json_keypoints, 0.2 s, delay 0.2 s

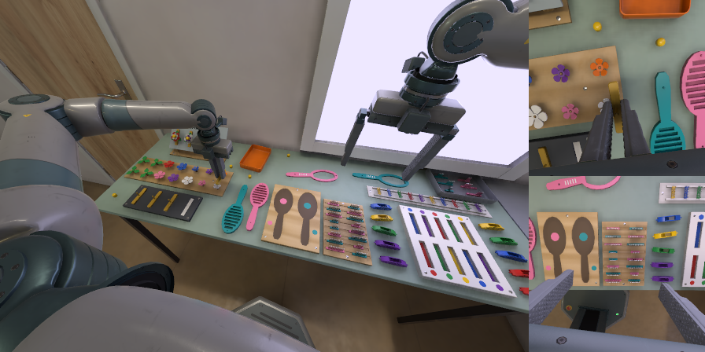R 511 -108 296, 0 0 -100, 0 -100 0, 128. L 512 370 78, 1 0 -100, 14 -99 0, 13. Base. Camera 129 30 596, 63 25 -74, 36 -93 0
{"right": {"points": [511.2, -107.9, 415.9, 511.0, -34.0, 295.8, 510.9, -182.0, 296.0]}, "left": {"points": [511.7, 370.1, 198.0, 514.7, 353.4, 78.0, 510.2, 386.3, 77.9]}, "base": [0.0, 0.0, 0.000]}

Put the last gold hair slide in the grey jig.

{"right": {"points": [511.1, -108.1, 415.9, 510.9, -34.2, 295.8, 510.8, -182.2, 296.0]}, "left": {"points": [421.9, 433.0, 182.5, 423.8, 418.1, 62.5, 419.6, 448.0, 62.5]}, "base": [0.0, 0.2, 0.000]}
